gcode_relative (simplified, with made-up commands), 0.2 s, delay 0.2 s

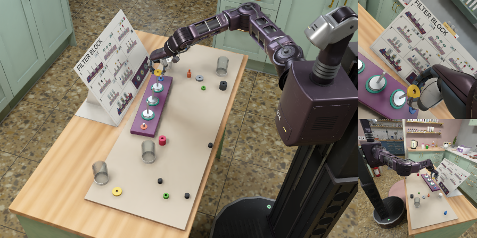R 457 -457 132, 0 0 -100, 92 -38 0, 28, tips 13 17 104, 20 56 106, 5 58 105, -8 34 51, -18 34 46. Base. Camera 562 749 1168, -11 -67 -74, -99 13 4

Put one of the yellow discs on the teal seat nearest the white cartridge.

G91 G1 X-0.4 Y-0.4 Z-11.2 A0.0 B0.0 C0.0 S12.6
